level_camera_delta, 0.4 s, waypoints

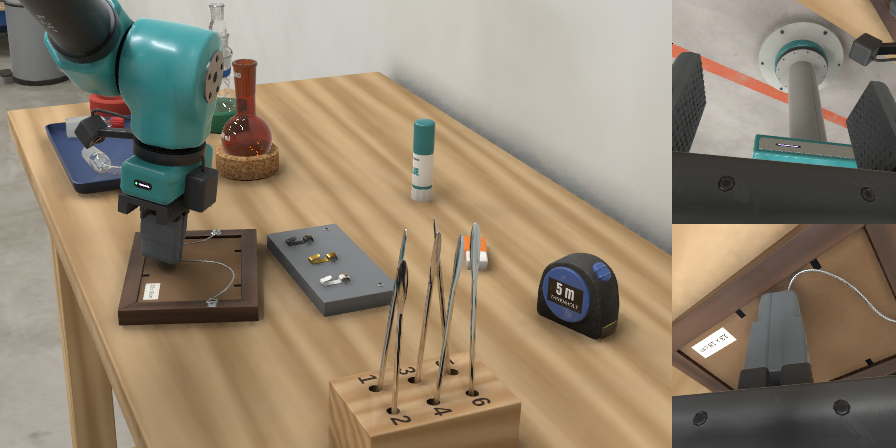R -172 465 1008, -13 99 5, 36 0 93, 0. L -290 236 1140, 0 100 0, 66 0 -75, 94. Camera 1349, 0 40 92, 100 -1 0

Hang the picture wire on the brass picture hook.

R541479506
